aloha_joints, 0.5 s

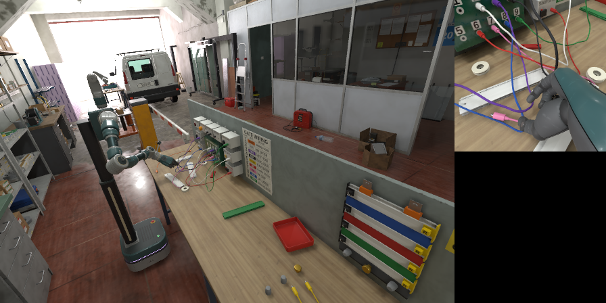R joints -14 56 -32 126 -15 -65 134, 405 -234 956, 48 34 -81, 54 -84 -4, 14, tips 15 26 124, 15 68 125, 6 44 74, -10 40 66, -21 39 60. Torso joints 886. Base. Camera 87 -1814 1763, 40 80 -44, 86 -49 -11
[-0.240, 0.969, -0.567, 2.199, -0.255, -1.143, 2.340, 0.15, 0.015, 0.026, 0.124, 0.015, 0.068, 0.125, 0.006, 0.044, 0.074, -0.010, 0.040, 0.066, -0.021, 0.039, 0.060, 0.886, 0.000, 0.000, 0.000]

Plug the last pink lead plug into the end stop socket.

[-0.289, 1.004, -0.556, 2.161, -0.283, -1.049, 2.376, 0.05, 0.016, 0.035, 0.122, 0.016, 0.059, 0.123, 0.006, 0.044, 0.072, -0.010, 0.040, 0.064, -0.021, 0.039, 0.058, 0.886, 0.000, 0.000, 0.000]
